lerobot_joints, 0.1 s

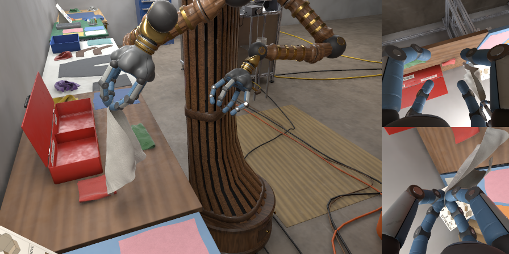R joints -17 -61 99 136 33 -115 -31, -107 -767 1249, -41 -46 -79, 88 -42 -21, 4, tips 0 -13 175, 11 1 174, 0 11 175, -10 -2 174. L joints 0 52 -118 132 25 -57 -42, 49 -277 1048, -30 -65 -70, 95 -18 -24, 84, tips 0 53 178, 51 0 178, 0 -51 178, -52 0 178. Torso joints 532. Base. Camera 443 -1317 1599, -41 76 -51, 89 45 -3
{"right_j1.pos": -17.2, "right_j2.pos": -61.3, "right_j3.pos": 99.3, "right_j4.pos": 135.7, "right_j5.pos": 32.6, "right_j6.pos": -115.4, "right_j7.pos": -30.9, "right_grip.pos": 2, "right_thumb_x.pos": 0.0, "right_thumb_y.pos": -12.5, "right_thumb_z.pos": 175.5, "right_index_x.pos": 10.9, "right_index_y.pos": 1.1, "right_index_z.pos": 174.5, "right_middle_x.pos": 0.5, "right_middle_y.pos": 11.3, "right_middle_z.pos": 175.4, "right_ring_x.pos": -10.4, "right_ring_y.pos": -2.4, "right_ring_z.pos": 174.1, "left_j1.pos": 0.2, "left_j2.pos": 52.0, "left_j3.pos": -117.6, "left_j4.pos": 131.9, "left_j5.pos": 25.1, "left_j6.pos": -56.6, "left_j7.pos": -42.1, "left_grip.pos": 43, "left_thumb_x.pos": 0.0, "left_thumb_y.pos": 53.1, "left_thumb_z.pos": 178.3, "left_index_x.pos": 51.4, "left_index_y.pos": 0.0, "left_index_z.pos": 178.2, "left_middle_x.pos": 0.0, "left_middle_y.pos": -51.0, "left_middle_z.pos": 178.3, "left_ring_x.pos": -52.0, "left_ring_y.pos": 0.1, "left_ring_z.pos": 178.1, "t1.pos": 532.0, "forward.pos": 0.0, "left.pos": 0.0, "turn_left.pos": 0.0}

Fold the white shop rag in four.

{"right_j1.pos": -15.4, "right_j2.pos": -60.5, "right_j3.pos": 99.1, "right_j4.pos": 136.9, "right_j5.pos": 32.9, "right_j6.pos": -115.3, "right_j7.pos": -24.5, "right_grip.pos": 0, "right_thumb_x.pos": 0.0, "right_thumb_y.pos": -4.9, "right_thumb_z.pos": 170.9, "right_index_x.pos": -1.0, "right_index_y.pos": -0.2, "right_index_z.pos": 167.1, "right_middle_x.pos": -0.2, "right_middle_y.pos": -2.0, "right_middle_z.pos": 167.4, "right_ring_x.pos": 1.0, "right_ring_y.pos": 0.4, "right_ring_z.pos": 167.1, "left_j1.pos": -1.6, "left_j2.pos": 52.5, "left_j3.pos": -118.2, "left_j4.pos": 130.2, "left_j5.pos": 21.9, "left_j6.pos": -52.4, "left_j7.pos": -45.6, "left_grip.pos": 44, "left_thumb_x.pos": 0.0, "left_thumb_y.pos": 53.4, "left_thumb_z.pos": 179.1, "left_index_x.pos": 53.5, "left_index_y.pos": 0.0, "left_index_z.pos": 179.0, "left_middle_x.pos": 0.0, "left_middle_y.pos": -53.6, "left_middle_z.pos": 179.2, "left_ring_x.pos": -53.7, "left_ring_y.pos": 0.1, "left_ring_z.pos": 179.0, "t1.pos": 531.2, "forward.pos": 0.0, "left.pos": 0.0, "turn_left.pos": 0.0}
